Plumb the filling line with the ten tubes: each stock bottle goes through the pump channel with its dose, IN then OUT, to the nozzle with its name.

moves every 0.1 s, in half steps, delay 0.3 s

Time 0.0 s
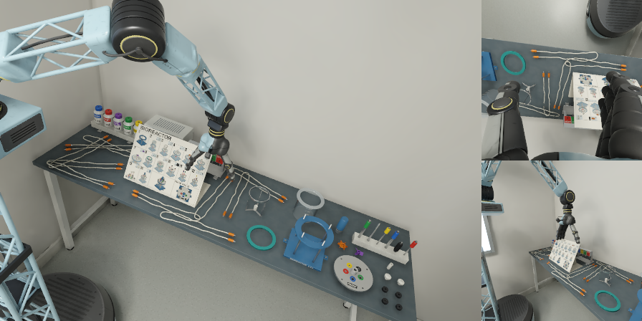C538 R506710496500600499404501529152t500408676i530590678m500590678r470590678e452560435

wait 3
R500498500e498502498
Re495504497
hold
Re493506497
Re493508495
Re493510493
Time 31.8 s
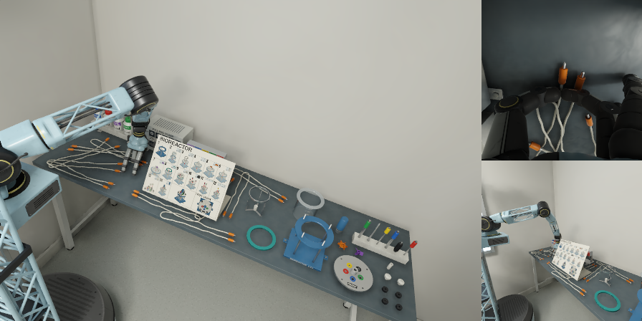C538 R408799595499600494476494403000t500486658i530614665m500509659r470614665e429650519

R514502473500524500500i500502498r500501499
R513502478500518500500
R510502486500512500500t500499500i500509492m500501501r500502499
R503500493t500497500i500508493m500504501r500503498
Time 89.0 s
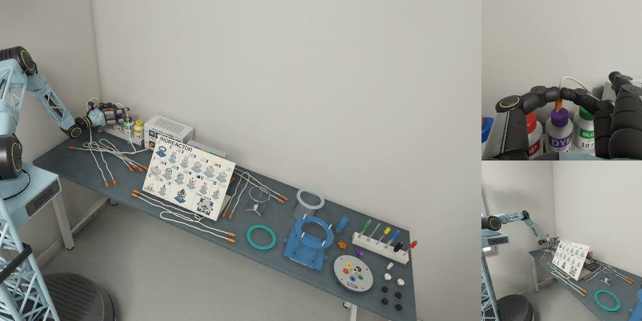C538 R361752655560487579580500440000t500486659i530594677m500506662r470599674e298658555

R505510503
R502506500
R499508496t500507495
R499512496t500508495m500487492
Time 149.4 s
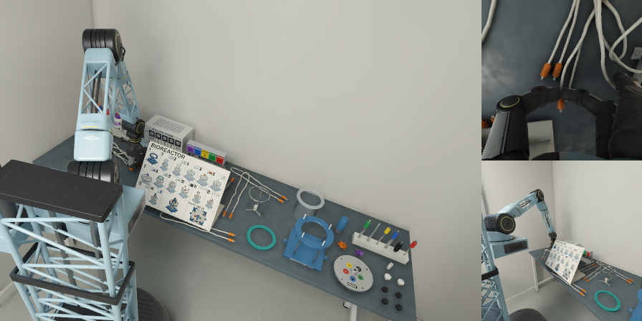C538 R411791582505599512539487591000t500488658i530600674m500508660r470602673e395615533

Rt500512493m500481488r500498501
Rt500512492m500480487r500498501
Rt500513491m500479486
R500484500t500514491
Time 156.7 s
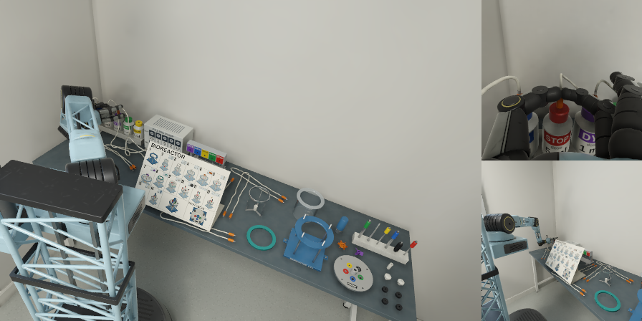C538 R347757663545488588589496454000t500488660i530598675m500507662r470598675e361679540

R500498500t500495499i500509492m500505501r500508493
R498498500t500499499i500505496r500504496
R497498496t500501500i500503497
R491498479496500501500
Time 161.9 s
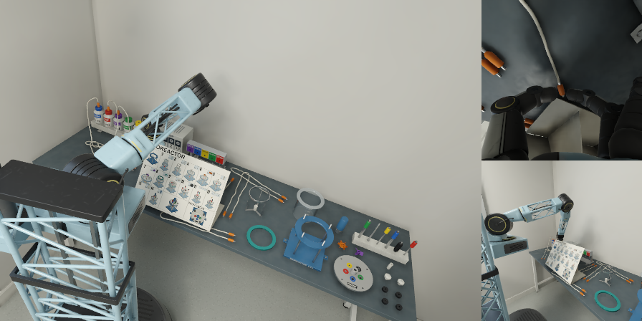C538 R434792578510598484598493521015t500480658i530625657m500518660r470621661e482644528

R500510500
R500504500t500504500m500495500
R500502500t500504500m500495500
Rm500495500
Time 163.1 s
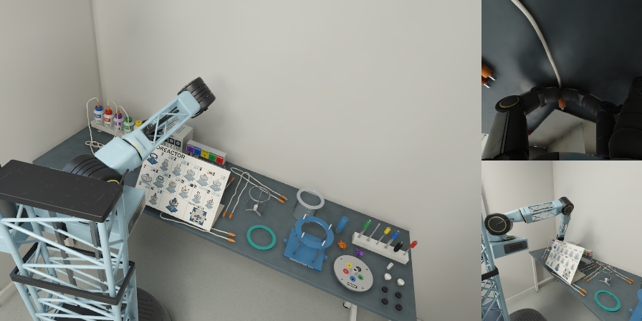C538 R434799578510598485598493521000t500487657i530623658m500509660r470622660e482648530

R500488500i500497502r500497503
R500474500i500499500r500499500
R500456500i500502499r500501499
R500448500r500504497
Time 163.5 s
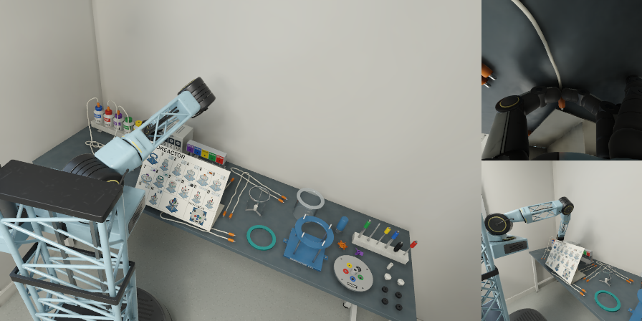C538 R434799578510598485598493521000t500487657i530617664m500509660r470617664e482648530

R500462500r500506495
Ri500499501
Ri500499500
Rr500503497
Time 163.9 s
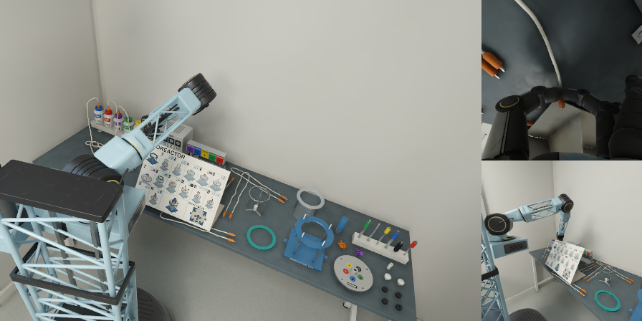C538 R434791578510598485598493521000t500487658i530617663m500509660r470613667e483642528

hold
Ri500499501
R500494502502508498500
R501486504503522493500
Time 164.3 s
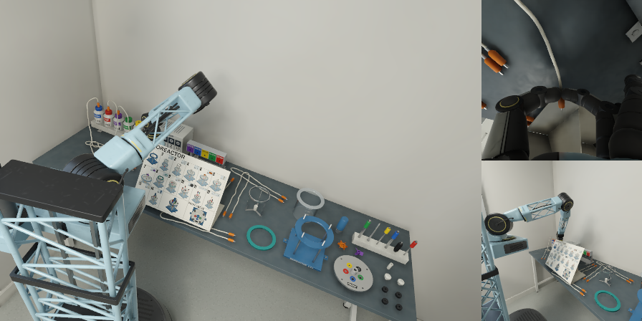C538 R434789578510598485598493521000t500487658i530616664m500509660r470615665e483641527

R499476508507534491500
R500470510508544489500
R500464510510554488500i500501499r500506495
R500458512514560488500
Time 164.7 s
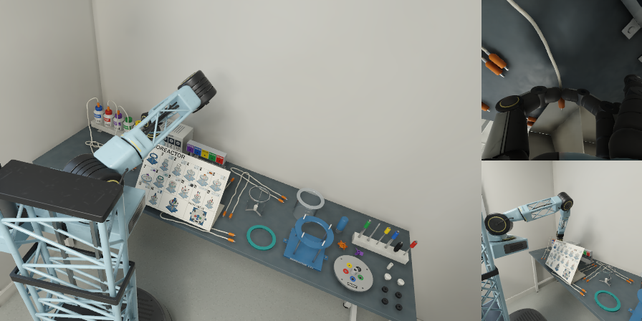C538 R434788578511598485599491513000t500487658i530615665m500509660r470614666e482639527

R500456514516564487500i500502498
R500456514516566487500r500506495
R498460514516566489500i500502499
R500464514517566491500
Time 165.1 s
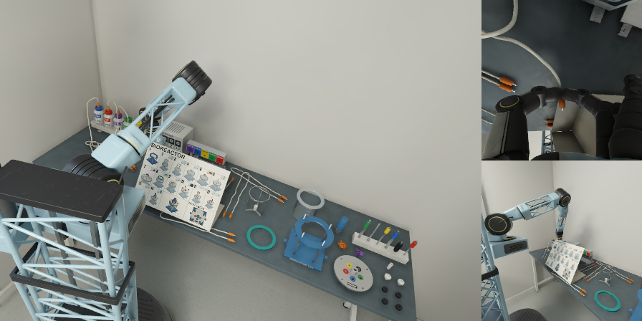C538 R434782580514598488597484480000t500487658i530615665m500509660r470614666e476630527

R500480512517566495500
R502498514520566497500
R502510514520566499500i500501499
R500512512518566501500
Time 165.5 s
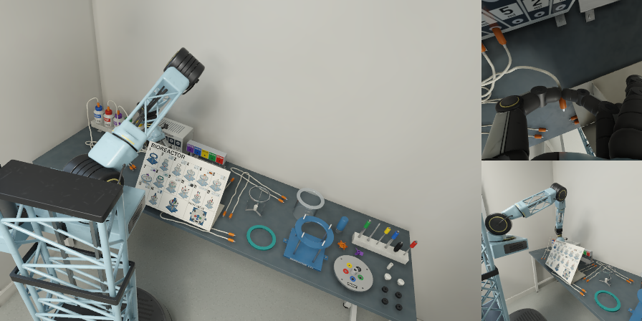C538 R434772584518598493570483430000t500487658i530618663m500509660r470616664e468619525

R500512512519566503500
R502512514519566505500i500499500
R502514512519566507500
R502514512520566511500
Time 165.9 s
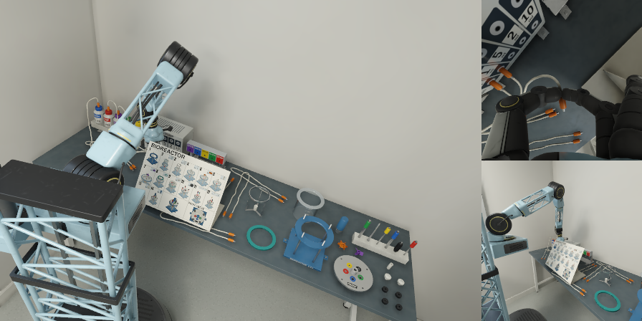C538 R434773586517599499533493406000t500487658i530618663m500509660r470616664e462616526

R502512512519566515500
R504510512517564517500i500501500
R504510513515564520500
R502508514514564522500
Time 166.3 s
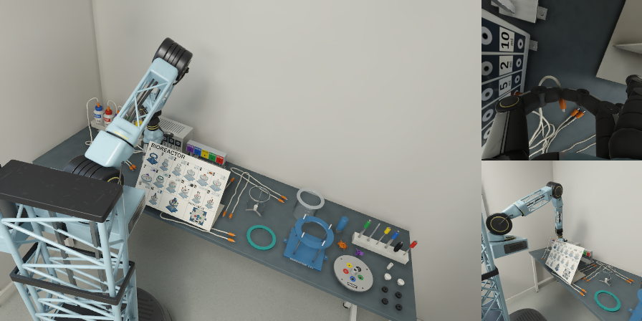C538 R434776589513599505485507401000t500487658i530617663m500509660r470616664e457614526

R504508512512562524500
R504510510512562526500
R504514510511562529500
R502514512509560531500
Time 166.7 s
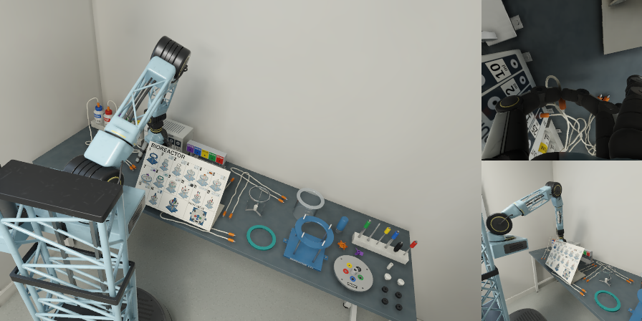C538 R435778593503599515434513426000t500487658i530618662m500508660r470616664e456612526

R506514511505560534500t500504498m500494497
R504514512504558536500i500499501
R504514513504558538500t500505497m500493496r500503497
R502514514502556540500m500492495r500503498
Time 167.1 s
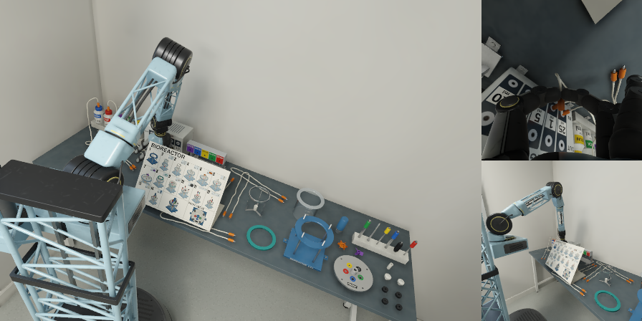C538 R435781595493597523409503459000t500487658i530618663m500508660r470616664e459613526

R501522520500546535500t500506497i500501499m500491495
R501536528500532526500
R495544533500516514500t500507496i500501499m500490494r500502498
R493540532501506506500i500498501m500489494
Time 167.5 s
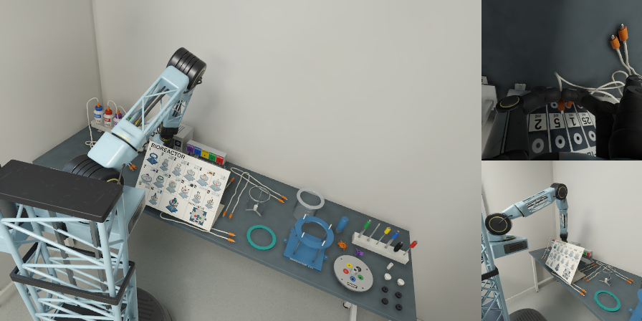C538 R435784598478592533404474507000t500487658i530618663m500508660r470615665e473621523

R495524521t500508496i500497502m500488493r500501499
Ri500496503m500487492
Rt500508495i500494504r500502498
Rt500509494i500492505m500486491r500500499
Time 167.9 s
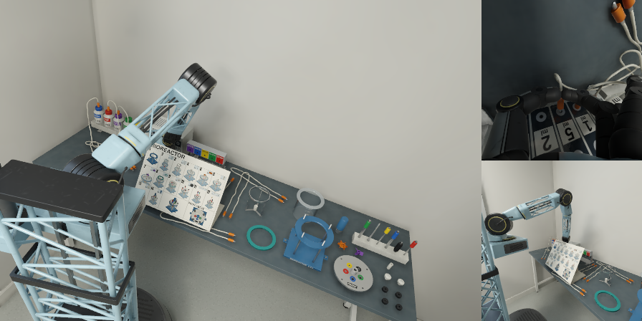C538 R435791604472589536410463522000t500487658i530618662m500508660r470616664e482633524

Ri500492505m500485491r500499501
Rt500510494i500492505m500484490r500499500
Ri500492505r500500499
Ri500492505m500483489r500499500
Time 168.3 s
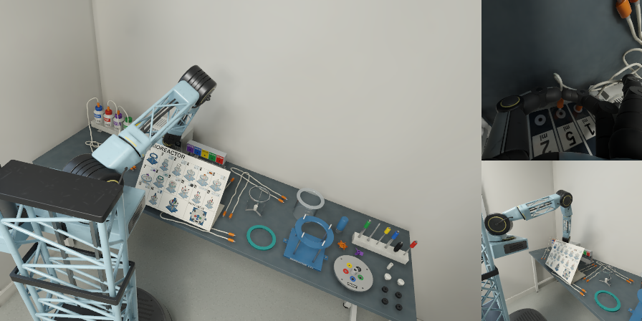C538 R435793606472589536410463522000t500488658i530611667m500508660r470612668e482635525

Rt500511493i500492504r500501499
Rt500510494i500494503m500484490r500503498
R500496500496502503500t500508495i500495502m500486492
R498490500492506503500t500507496i500495502m500488493r500504497
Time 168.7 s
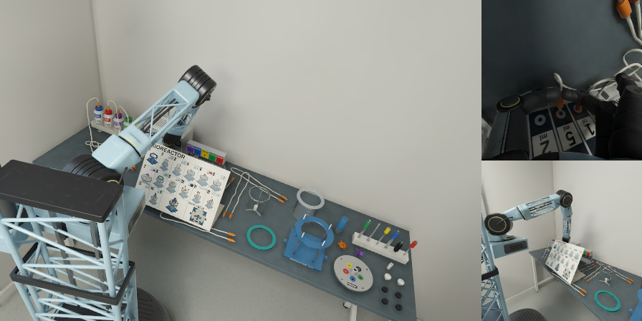C538 R435793606472589537410463522000t500488658i530604672m500508660r470606671e481634525

R498484498490506504500m500489494e515500490
R498484498490506504500t500506496m500490494e520502487
R502492502492504503500e517506491
R501500508e508510499
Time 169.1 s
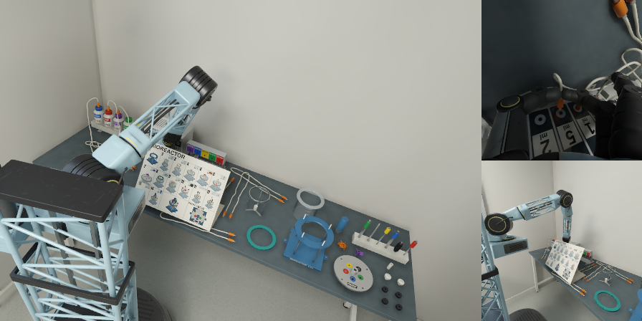C538 R434793606471589535410462523000t500488658i530598675m500508660r470604673e482634524

R500504510t500506497m500491495e506512501
R500504510e503510504
R502504510t500505497e501508504
R502506510e499508504
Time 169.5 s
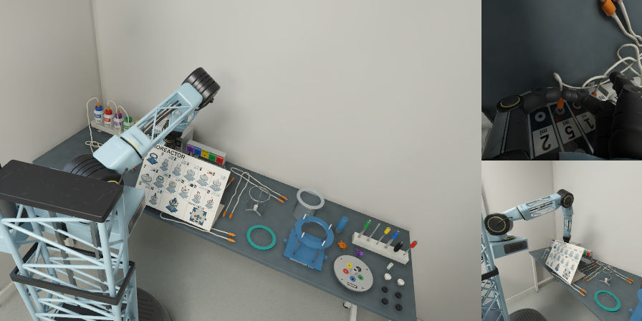C538 R434790606471590531412462529000t500488658i530595676m500508660r470602674e485635523

R501498508504498497500t500506497e496502503
R503488506510496496500t500507496m500489494e495486497
R505484505512496496500t500508495m500488492e491480497
R505482507512496496500t500509494m500486491e491480497
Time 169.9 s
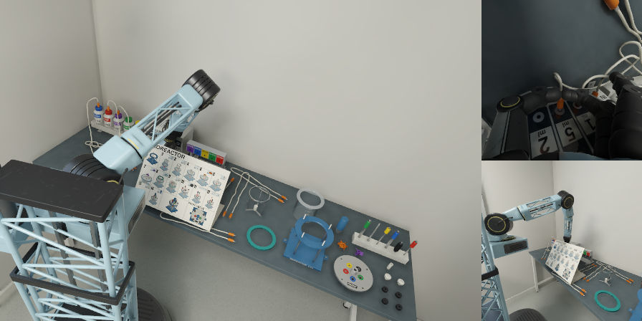C538 R434791608470590531412462529000t500488658i530595676m500508660r470602674e485638524

R504486510508496499500t500510494m500485491e495486497
R506490511t500511493m500484490e498494498
Re500498500
hold
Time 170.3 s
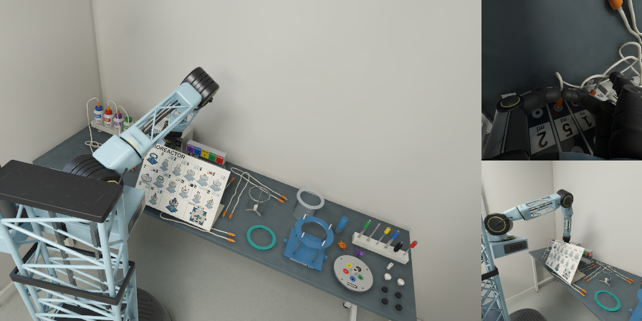C538 R434790608472589535411462524000t500487659i530595676m500508660r470602674e484635523

hold
hold
hold
hold
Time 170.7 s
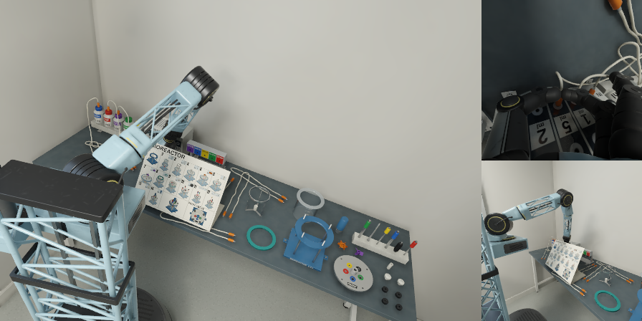C538 R435789608471589536410462523000t500487659i530595676m500508660r470602674e484634523

hold
hold
hold
R505496515t500513491i500501500m500481487r500507496
R507496521t500520486i500503499m500471478r500508495e506508499
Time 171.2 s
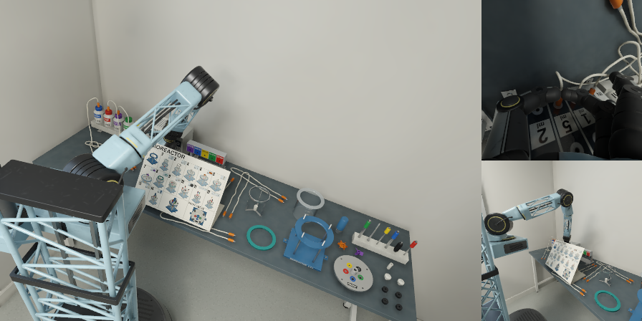C538 R435789608471589536410462523000t500487659i530595676m500508660r470602674e484634523

R510496525t500523483i500502499m500467473r500507496e508510499
R511496529i500499500m500467472e508510499
R511494529t500523482m500466472r500501499e506508499
R513492528e506504497
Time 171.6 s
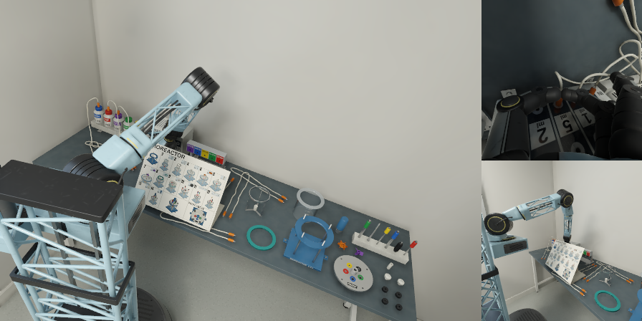C538 R435789609471589535410462523000t500487659i530597675m500508660r470606672e485635523

R515486528r500499501e507500495
R517482528r500497502e509498492
R515486528e507500495
R513490530t500524482i500499501r500499501e502502500
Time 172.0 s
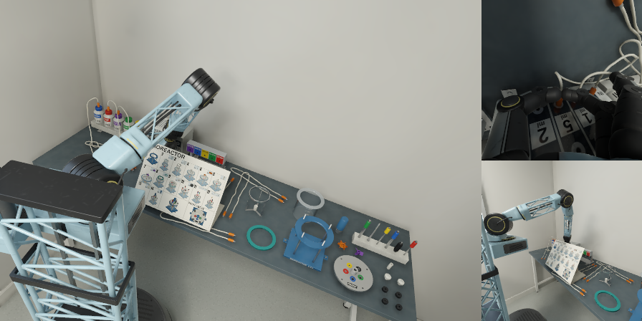C538 R435789609471589535410462523000t500488659i530595676m500508660r470608670e485636523

R513490530506500497500
hold
R513490530m500465471r500501499
hold
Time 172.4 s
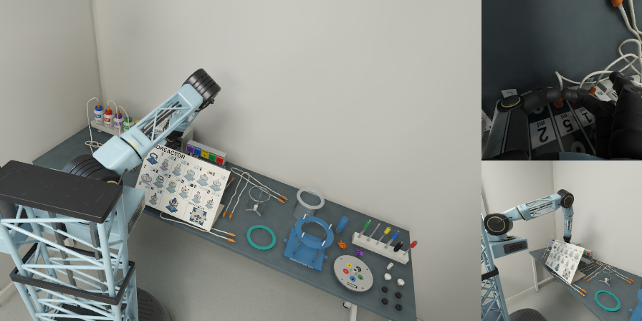C538 R435789609471589535411462523000t500488659i530595676m500508661r470606672e486636522

R513490528i500501500r500502499
R507496515502500500500t500517487i500508496m500474480r500506496
R500500502500500500500t500503495i500517491m500493493r500511492
R499500496t500493498i500527482m500507499
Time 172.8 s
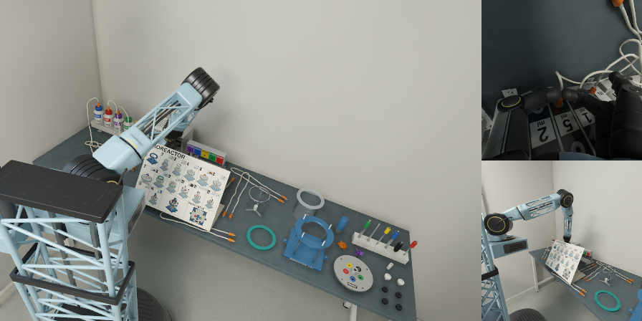C538 R435789609471589535410462523000t500488659i530594677m500508661r470606671e485635523

R497498494t500492498i500522484m500510499r500509493
Rt500491500i500513490m500511501r500509492
Rt500495501i500506495m500506501
Rt500499500
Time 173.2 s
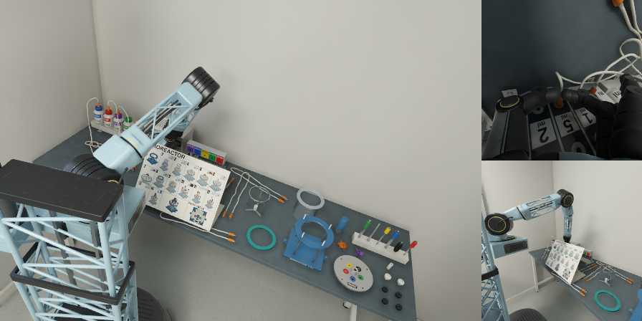C538 R435789609471589535410462523000t500487658i530610668m500509659r470615665e485635523

hold
Ri500501499m500499500
hold
R503490495t500498500m500501500
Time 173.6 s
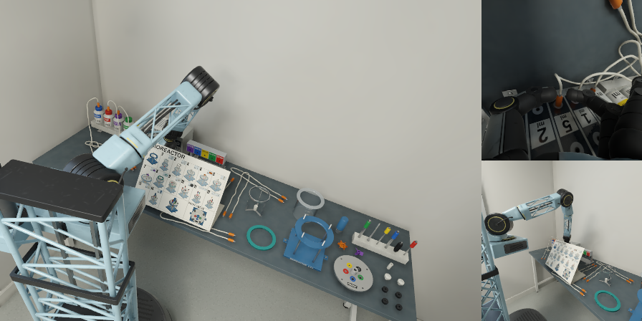C538 R435789608471589535410462523015t500480658i530624658m500518660r470624657e484634523

R510472484
R510456474502496498500
R505452467505484491500
R496460472511468482500
R485478480516452473500
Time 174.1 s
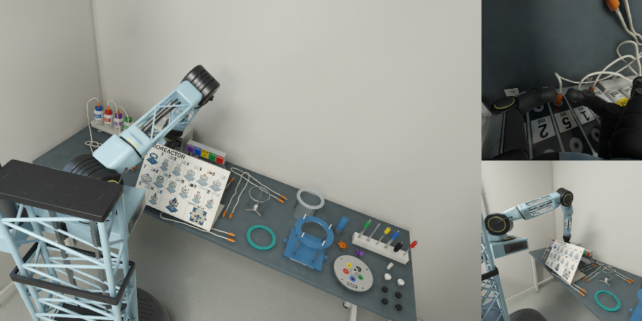C538 R436786607472589535410462523016t500479657i530625657m500518660r470624657e485631521

R478490487517444469500
R474494490517440467500
R476494490515440467500
R476494490513442468500
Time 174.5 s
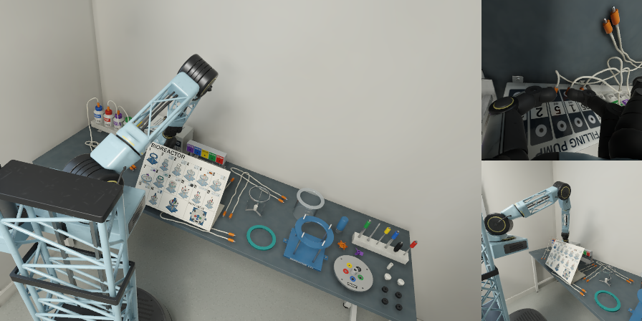C538 R435778601475590536404473500017t500478658i530625657m500519660r470624657e480620518

R478494491513444468500
R478494491511444468500
R478494489509446468500
R480494491507446468500
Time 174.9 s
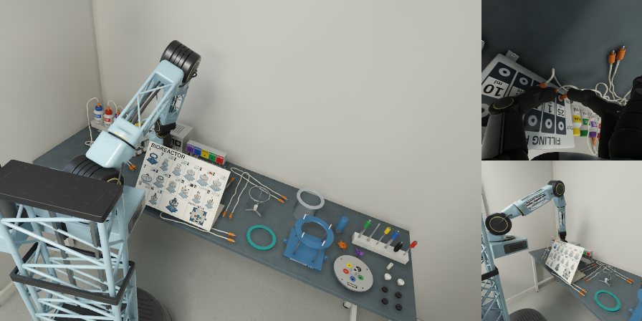C538 R431777599479591536408495461017t500478658i530625657m500519660r470624657e463612523

R476494492507444468500
R476498490505440469500
R476498490503438467500
R478500491503438467500
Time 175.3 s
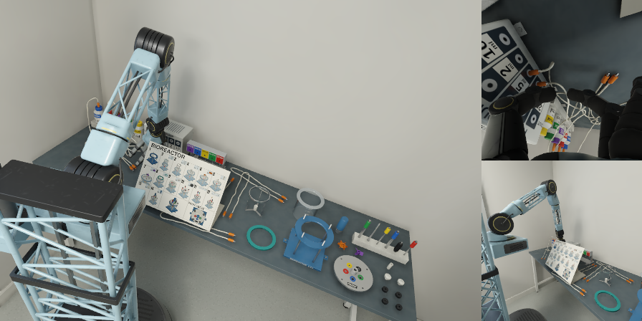C538 R426776597486592536439521424017t500478658i530625657m500519660r470624657e439606527

R476500492501438469500
R476500492498442474500
R483500493498446476500e482498499
R485502492496450478500e443502499
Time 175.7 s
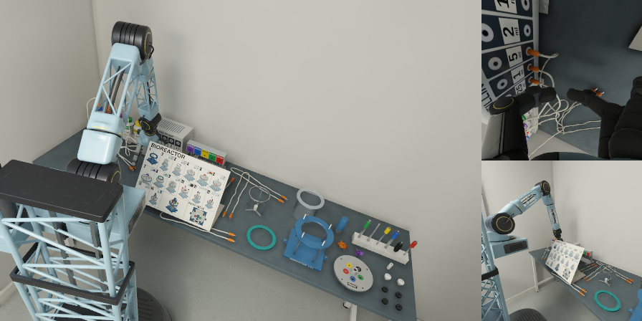C538 R422775595491594534479532408017t500478658i530625657m500519660r470624657e420604528

R476506492495452481500e423506500
R480506491495452481500e421508499
R484504490493448481500e418510497
R480506491493442479500e416514497
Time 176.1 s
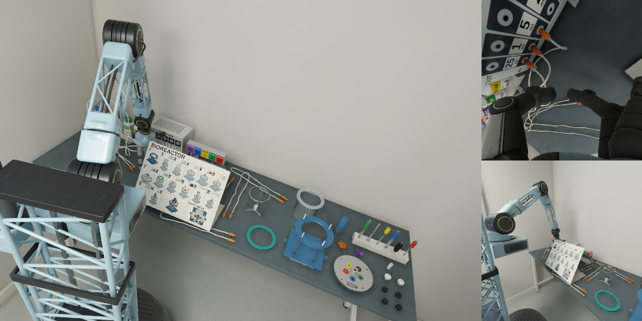C538 R417775593495595530529530409017t500478658i530625657m500519660r470624657e413604528

R476506492491436479500e416518495
R476508490489434480500e422520494
R478506489487432482500e434520494
R476506490485432484500e445518497
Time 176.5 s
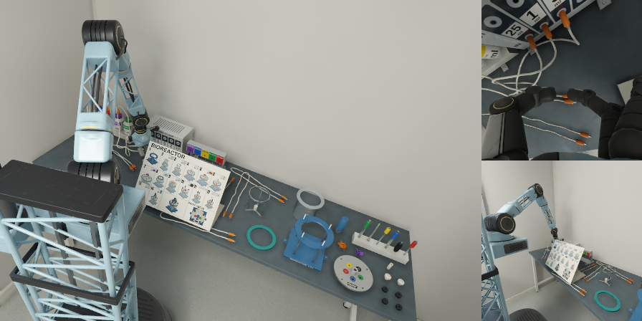C538 R413777592499597524566519427017t500478658i530625657m500519660r470624657e397606528

R476508492485434484500e453518498
R476508492484434486500e461518498
R478506491484438490500e472516501
R483504495487446492500
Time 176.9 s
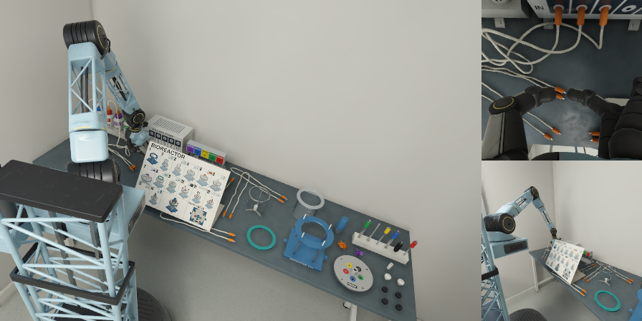C538 R409778590502599516593505462017t500478658i530625657m500519660r470624657e383610527

R485508494489456494500
R487510496491468497500
R493508497494480499500
hold
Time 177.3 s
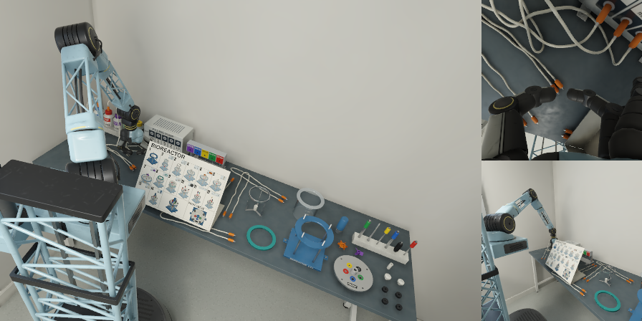C538 R403779588506600506599494514017t500478658i530625657m500519660r470624657e377613527

hold
R500502500500500500500t500501500
R500516502500498500500m500499500
R502532502500494500500
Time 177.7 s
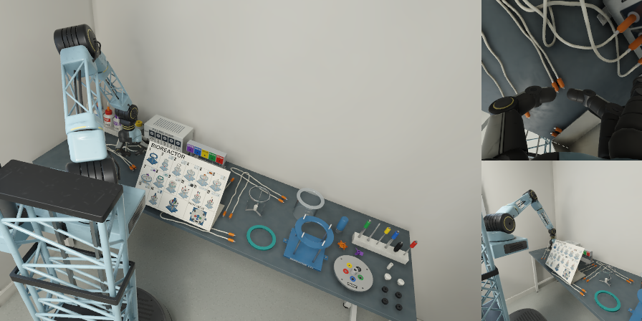C538 R402781587507600502595493531017t500478658i530625657m500519660r470624657e376615527

R503548504500492500500
R503554504500492502500
R500550502500494502500
R500540502
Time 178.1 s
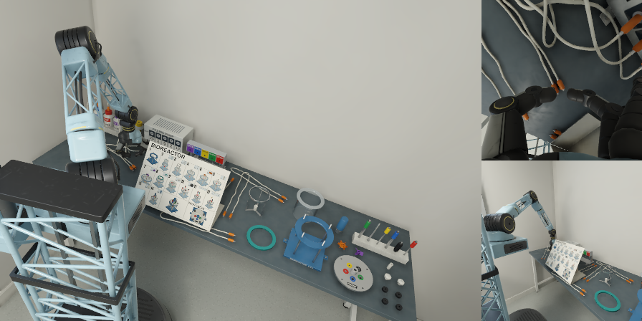C538 R402784587507600502594493533016t500479657i530625657m500519660r470624657e376617529

R500532498
R500526498t500501500m500498500
R502518500t500505500m500495500
R500510500t500500501m500495500
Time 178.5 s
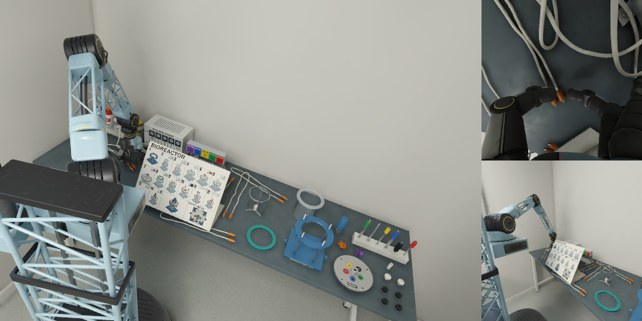C538 R402795588506600502593494537016t500479658i530625657m500518660r470624657e379625534

Rm500495500
R502506500t500497501m500495500
Rm500495500
Rm500495500
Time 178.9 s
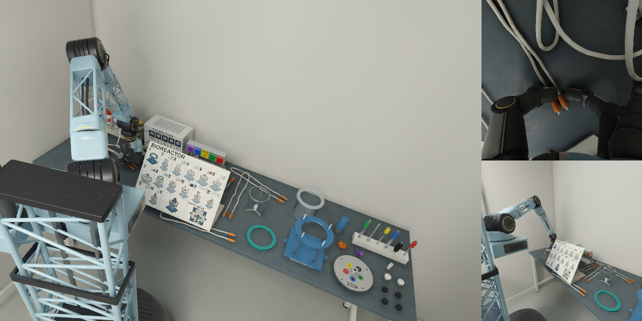C538 R402798588506600502593494537011t500481657i530625657m500515660r470624657e380627536

R500506500t500500502m500498499
Rt500503501i500496503m500495497r500497503
Ri500493506r500495505
Ri500493506r500493506
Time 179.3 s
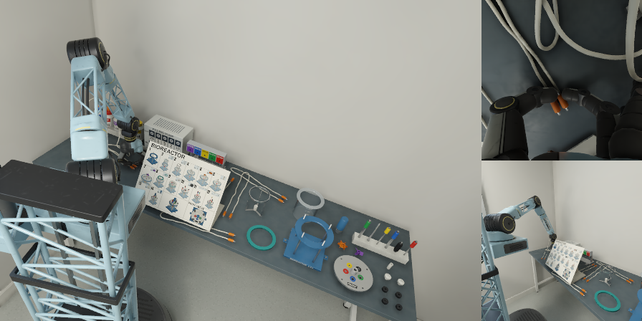C538 R402799588506600502593494537006t500481656i530625657m500510660r470624657e380628536

Rt500503500i500493505m500495497r500492506
R502506500t500503500i500492506m500494497
Rt500504500i500492506m500493497r500493505
Ri500493505m500493497r500492505
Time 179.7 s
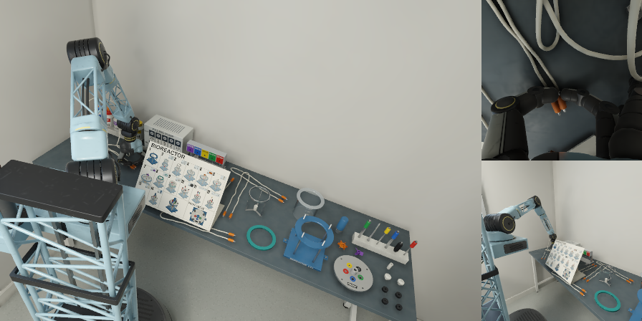C538 R402799588506600502593494537002t500483656i530619661m500508659r470621661e380628536

Rt500504500i500492505m500492496r500492505
Rt500505499i500493504m500491495r500492505
Rt500506499i500492505m500490495r500492505
Ri500492505m500490494r500492505
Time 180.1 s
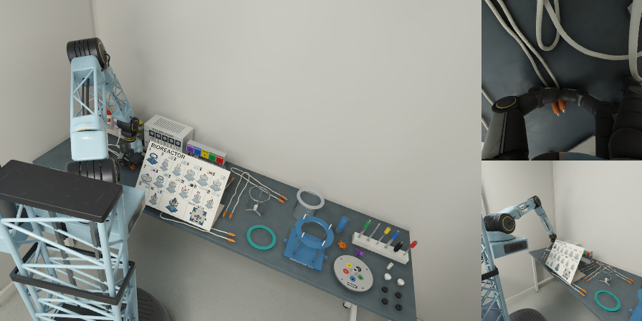C538 R402799588506600502593494537000t500484655i530611668m500507659r470612667e380628536

Ri500492505m500489494r500492505
Rt500507498m500488493r500492504
R500496500t500508497i500497502m500487492r500496502
R500478500t500509497i500499500m500486491r500499500
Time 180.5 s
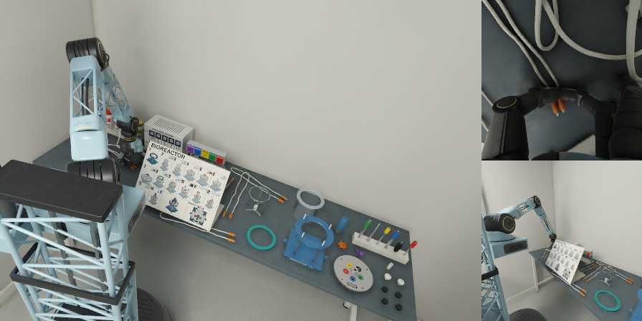C538 R402799588506600503593493537000t500484656i530607670m500506660r470606670e379628536

R500458500t500509496i500503498m500484490r500504498
R500444500t500510495m500483489
R500456500i500501499m500482488r500501500
R500480500t500511494i500495502r500495503
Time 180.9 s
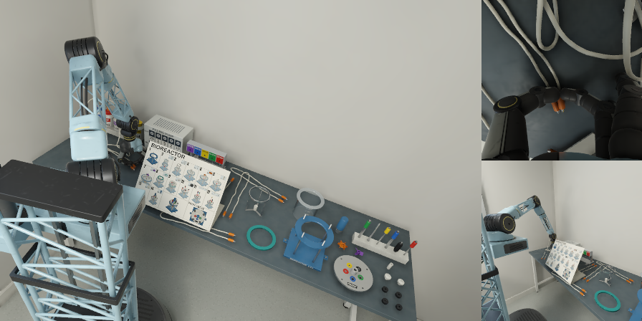C538 R402797588507600503593493537000t500485657i530603673m500507661r470602673e379626535

Ri500494503m500481487
R500500500i500492504m500482488r500495503
Rr500496502
R500484500i500495503r500496502
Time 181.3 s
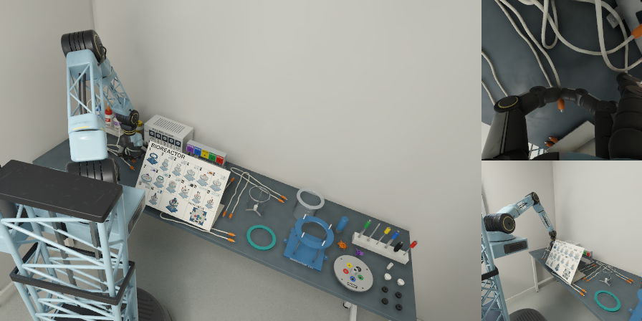C538 R402788588506600503593493537000t500485657i530605671m500507661r470606671e379620532

R500464500
R499444504501490496500
R500434510502476489500i500498500r500498501
R497434517501458484500t500512493i500499500m500480486
